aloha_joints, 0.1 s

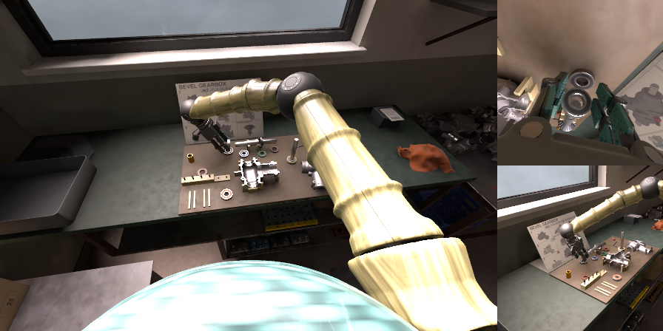R joints 96 -5 56 61 96 87 -34, 856 97 70, 6 -49 -87, 99 11 0, 51. Torso joints 714. Base. Head -2 49. Camera 129 -2 740, 66 -2 -75, -3 -100 0
[1.672, -0.090, 0.970, 1.059, 1.683, 1.522, -0.587, 0.45, 0.714, 0.000, 0.000, 0.000, -0.031, 0.851]

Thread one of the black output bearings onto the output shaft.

[1.669, -0.113, 0.944, 1.045, 1.670, 1.556, -0.587, 0.35, 0.715, 0.000, 0.000, 0.000, -0.030, 0.851]
